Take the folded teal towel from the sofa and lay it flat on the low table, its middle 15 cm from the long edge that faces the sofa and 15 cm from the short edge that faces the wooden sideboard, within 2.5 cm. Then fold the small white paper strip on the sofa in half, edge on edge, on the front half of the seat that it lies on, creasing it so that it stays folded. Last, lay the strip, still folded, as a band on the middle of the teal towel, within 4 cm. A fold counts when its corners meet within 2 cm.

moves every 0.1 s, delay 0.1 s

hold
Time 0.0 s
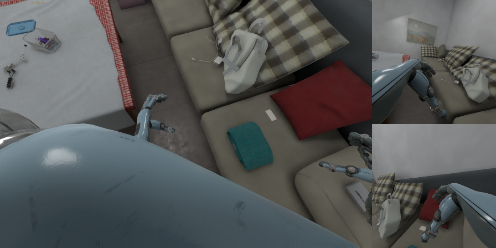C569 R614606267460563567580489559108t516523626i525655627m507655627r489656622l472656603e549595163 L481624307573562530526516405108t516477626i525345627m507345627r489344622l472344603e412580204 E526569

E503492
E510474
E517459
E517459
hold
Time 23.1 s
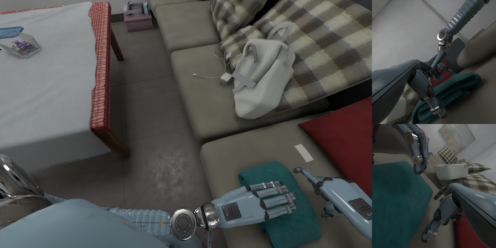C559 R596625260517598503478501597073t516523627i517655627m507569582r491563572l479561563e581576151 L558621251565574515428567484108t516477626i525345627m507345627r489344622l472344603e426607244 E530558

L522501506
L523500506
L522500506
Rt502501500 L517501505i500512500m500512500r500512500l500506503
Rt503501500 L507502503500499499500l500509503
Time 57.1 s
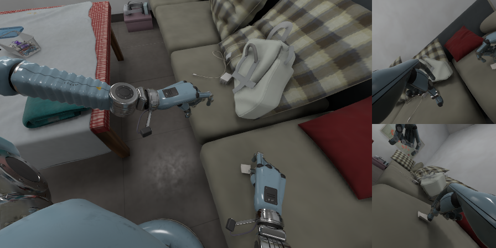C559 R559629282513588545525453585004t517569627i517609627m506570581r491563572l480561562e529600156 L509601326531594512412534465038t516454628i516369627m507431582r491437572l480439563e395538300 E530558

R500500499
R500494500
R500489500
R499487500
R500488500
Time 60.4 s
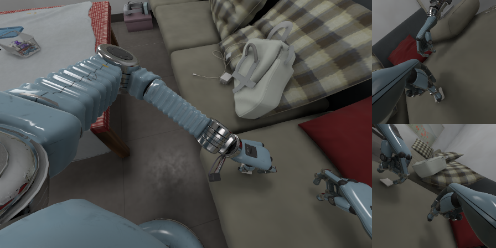C559 R599617261501599514510486599005t517568627i517609627m506570581r491563572l480561562e592550148 L554625278500600500401500514021t516443628i516380627m506430581r491437572l480440563e456559324 E530558

R500499500t500501500 L499515501
L499517501
L499514500
L500507500
L500501500
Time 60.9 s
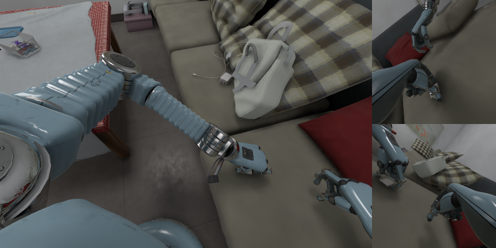C559 R599617261501599514510486599005t518568627i517609627m506570581r491563572l480561562e592550148 L554632278499600500401499514021t516443628i516380627m506430581r491437572l480440563e456563322 E530558

hold
Lt500496499i500505500
hold
Lt500495499
Lt499495499i500504500
Lt499499500i500501500l500500499
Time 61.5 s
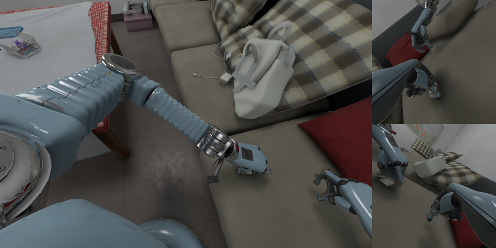C559 R599617261501599514510486599005t518568627i517609627m506570581r491563572l480561562e592550148 L554632278499600500401499515014t517438627i516385627m506430581r491437572l480440563e456563322 E530558

Lt499500500i500502500m501501499r500500499
Lt499500500m501501498r500500498l501500498
hold
Lt499499500l501500499
Lm500501498
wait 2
L500491500
L500482500e502487505
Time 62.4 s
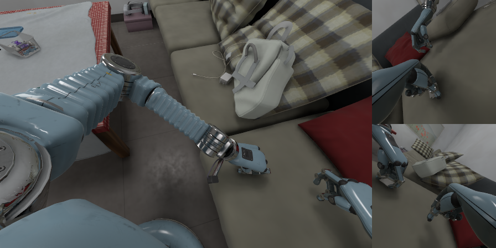C559 R599617261501599514510486599005t518568627i517609627m506570581r491563572l480561562e592550148 L554632278499600500401499514011t517436627i516386627m507431581r491437570l480440561e456562322 E530558

L501479500e502484506
L500482500e501486505
L500488500e500492503
Le500497501
hold
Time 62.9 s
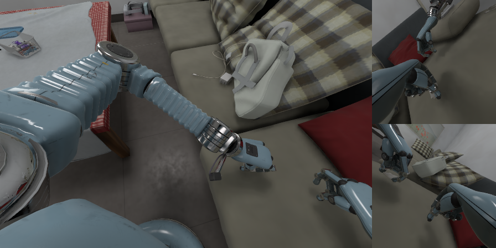C559 R599617261501599514510486599005t518568627i517609627m506570581r491563572l480561562e593550148 L554623279499600501401499514011t517436627i516387627m507431581r491437570l480440561e456557324 E530558

hold
R500498500 L500498499
R500492500e502491500 L500492500e495501495
R500485500e501485500 L500485500501500499500e490499491
R499479500e500482499 L500479500e491492489
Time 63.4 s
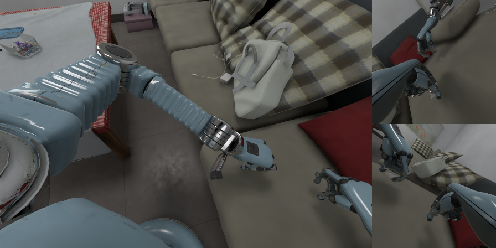C559 R600616263502599514510486599005t518568627i517609627m506570581r491563572l480561562e594549149 L555622280500600501401500514011t517436627i516387627m507431581r491437570l480440561e455559324 E530558

R500476500500500499500e500479499 L500476500e492486489
R500472500e501476498 L500473500e492482490
R499474500501500500500e501476499 L499475500e494482491
R499480500e500480499 L500480500e495483491
R500481500e500482499 L500482500e496482491
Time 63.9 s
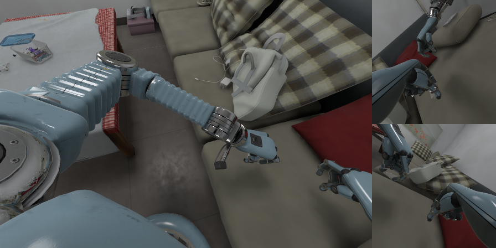C559 R603615268502599515510485598005t518568627i517609627m506570581r491563572l480561562e597550154 L559622286500600501401500515011t517436627i516387627m507431581r491437570l480440561e455562324 E530558

R500480499e500481500 L500480500e496481491
R499480499e500480500 L499479500e496481491
R500480500e500481500 L499480500e496481491
R500479500e500480500 L500480500e497480492
R500480500e500480500 L500481499e497481492
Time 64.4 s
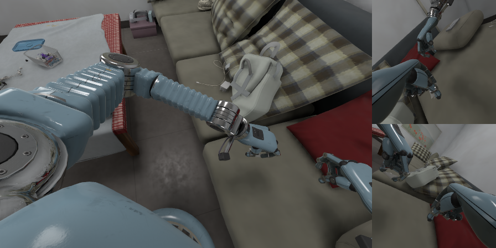C559 R607617273502599515510485598005t518568627i517609627m506570581r491563572l480561562e600552159 L562623291500600501401500514011t517436627i516387627m507431581r491437570l480440561e456565326 E530558

R500481499e500481500 L500481499e497482491
R500481499499500500500e500480500 L500481500e496482491
R499481500e500480501 L499481500e496483490
R499485500e499483501 L499485500e497485489
R500491499e499488501 L500491499499500500500e497491490
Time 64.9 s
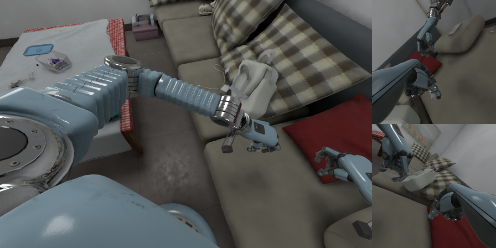C559 R610618279502599514510486599005t518568627i517609627m506570581r491563572l480561562e604554165 L565624296500600501401500515011t517436627i516387627m507431581r491437570l480440561e458567326 E530558

R500498500499500501500e500495501 L500498499e498501493
R500501500
hold
hold
hold
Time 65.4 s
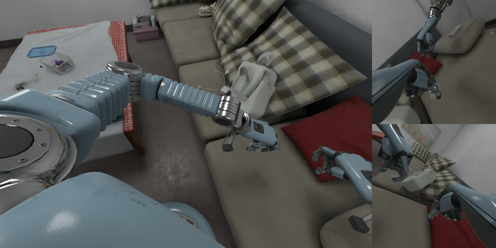C559 R611621280501599513510487599005t518568627i517609627m506570581r491563572l480561562e604554167 L566627298500600500401500515011t517436627i516387627m507431581r491437570l480440561e458569325 E530558

L491499509500496499500
L481498518501491498500
L471499526502487497500
L465498532502484496500
L462498536502483495500
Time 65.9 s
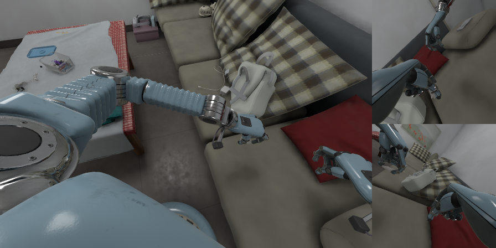C559 R611621280501599513510487599005t518568627i517609627m506570581r491563572l480561562e604554167 L557626307503600502400503499011t517436627i516387627m507431581r491437570l480440561e447571323 E530558

L462499536502483495500
L462499536502483496500
L462498536502482496500
L461498536502482495500
L461499536502483495500
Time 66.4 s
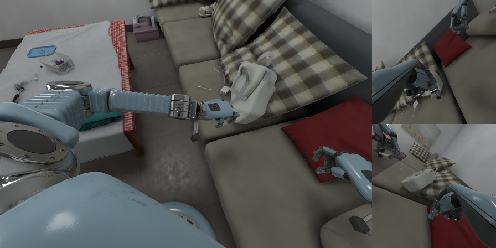C559 R611621280501599513510487599005t518568627i517609627m506570581r491563572l480561562e604554167 L536625327511599508406513467011t517436627i516387627m507431581r491437570l480440561e423573313 E530558

L460499534502483496500e471500478
L458499532502482497500
L457499530502482497500
L456499528502483497500
L454499526501484497500
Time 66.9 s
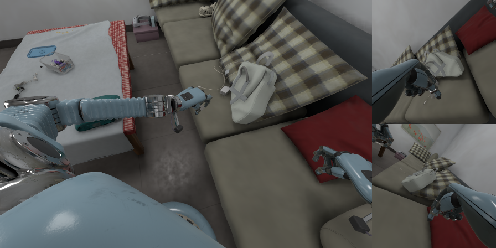C559 R611621280501599513510487599005t518568627i517609627m506570581r491563572l480561562e604554167 L514624346515598514423520439011t517436627i516387627m507431581r491437570l480440561e406574300 E530558

L452499523501484498500
L451499520501484499500e481497476
L451499518501484499500e482496476
L450499516500485499500e483495476
L449500513499485499500e484493476
